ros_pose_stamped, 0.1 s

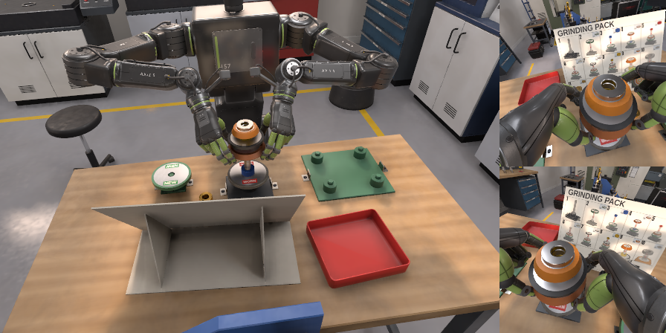R 447 -63 162, 4 47 -88, 99 -11 -2, 63, tips 11 8 124, 23 88 126, 6 85 126, -10 40 65, -21 39 59. L 447 28 163, 4 -47 -88, -99 -10 1, 65, tips 13 -7 124, 23 -87 126, 6 -85 125, -10 -40 66, -21 -39 59. Base. Camera 1166 -71 723, -75 6 -66, 12 99 -4
right_pose: {position: {x: 0.4465, y: -0.0630, z: 0.1624}, orientation: {x: -0.724, y: -0.646, z: -0.174, w: 0.166}}
right_gripper: {position: 0.0633}
right_thumb: {thumb_x: 0.0112, thumb_y: 0.0079, thumb_z: 0.1239}
right_index: {index_x: 0.0228, index_y: 0.0877, index_z: 0.1256}
right_middle: {middle_x: 0.0060, middle_y: 0.0848, middle_z: 0.1257}
right_ring: {ring_x: -0.0099, ring_y: 0.0401, ring_z: 0.0648}
right_little: {little_x: -0.0213, little_y: 0.0389, little_z: 0.0588}
left_pose: {position: {x: 0.4472, y: 0.0282, z: 0.1631}, orientation: {x: 0.722, y: -0.648, z: 0.176, w: 0.166}}
left_gripper: {position: 0.0645}
left_thumb: {thumb_x: 0.0128, thumb_y: -0.0066, thumb_z: 0.1242}
left_index: {index_x: 0.0231, index_y: -0.0872, index_z: 0.1257}
left_middle: {middle_x: 0.0058, middle_y: -0.0852, middle_z: 0.1254}
left_ring: {ring_x: -0.0097, ring_y: -0.0402, ring_z: 0.0657}
left_little: {little_x: -0.0209, little_y: -0.0388, little_z: 0.0594}
base: {forward: 0.0000, left: 0.0000, turn_left: 0.000}

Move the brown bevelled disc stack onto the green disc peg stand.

right_pose: {position: {x: 0.4460, y: -0.0604, z: 0.1650}, orientation: {x: -0.722, y: -0.648, z: -0.177, w: 0.167}}
right_gripper: {position: 0.0624}
right_thumb: {thumb_x: 0.0154, thumb_y: 0.0080, thumb_z: 0.1242}
right_index: {index_x: 0.0245, index_y: 0.0863, index_z: 0.1257}
right_middle: {middle_x: 0.0060, middle_y: 0.0846, middle_z: 0.1257}
right_ring: {ring_x: -0.0099, ring_y: 0.0401, ring_z: 0.0645}
right_little: {little_x: -0.0208, little_y: 0.0386, little_z: 0.0593}
left_pose: {position: {x: 0.4461, y: 0.0256, z: 0.1650}, orientation: {x: 0.720, y: -0.649, z: 0.178, w: 0.167}}
left_gripper: {position: 0.0618}
left_thumb: {thumb_x: 0.0154, thumb_y: -0.0083, thumb_z: 0.1244}
left_index: {index_x: 0.0238, index_y: -0.0856, index_z: 0.1258}
left_middle: {middle_x: 0.0058, middle_y: -0.0850, middle_z: 0.1254}
left_ring: {ring_x: -0.0097, ring_y: -0.0402, ring_z: 0.0652}
left_little: {little_x: -0.0208, little_y: -0.0388, little_z: 0.0586}
